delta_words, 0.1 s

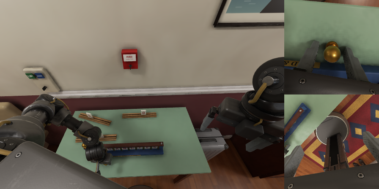R 242 319 142, 0 100 0, 86 0 -50, 110. L -231 792 184, 0 100 0, -99 0 11, 46. Head 20 45. Camera 813, 0 71 70, 100 0 0

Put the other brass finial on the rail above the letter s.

R right 0 L right 0 tipaway 0 close 40
